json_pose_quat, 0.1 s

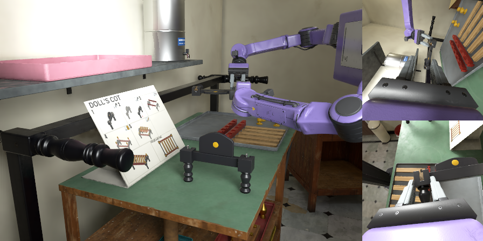R 475 -392 995, 9 66 -75, 99 -14 0, 40. L 482 -109 1024, -2 -100 4, 2 -4 -100, 42. Base. Camera 588 1090 1204, 10 -96 -25, -99 -10 -1
{"right": {"position": [0.475, -0.392, 0.995], "rotation": [0.234, -0.706, -0.612, -0.270], "gripper": 0.040}, "left": {"position": [0.482, -0.109, 1.024], "rotation": [0.003, 0.013, 0.692, -0.722], "gripper": 0.042}, "base": [0.000, 0.000, 0.000]}

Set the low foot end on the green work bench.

{"right": {"position": [0.434, -0.335, 1.031], "rotation": [0.290, -0.542, -0.763, -0.201], "gripper": 0.000}, "left": {"position": [0.482, -0.114, 1.025], "rotation": [0.004, 0.024, 0.690, -0.723]}}
